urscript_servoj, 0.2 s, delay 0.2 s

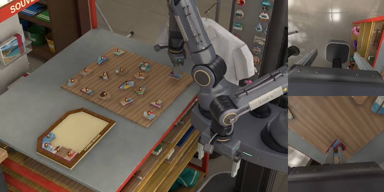R joints 85 8 -38 129 31 31 -108, -72 -453 66, -1 0 -100, -63 -78 1, 10. L joints -30 28 -4 93 -17 70 34, 440 65 236, 0 0 -100, 0 -100 0, 110. Torso joints 529. Base. Camera 1308 476 1281, -60 -49 -63, -62 78 -1
servoj([1.4899, 0.1477, -0.6554, 2.2442, 0.5497, 0.5355, -1.8868]) # right
rq_move(231) # right
servoj([-0.5208, 0.4868, -0.0632, 1.6154, -0.3020, 1.2174, 0.5931]) # left
rq_move(0) # left
set_torso([0.529])
set_base([0.000, 0.000, 0.0000])

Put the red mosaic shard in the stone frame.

servoj([1.1588, 0.0340, -0.6125, 2.2323, 0.1725, 0.5410, -0.9771]) # right
rq_move(254) # right
set_base([0.000, 0.000, 0.0001])
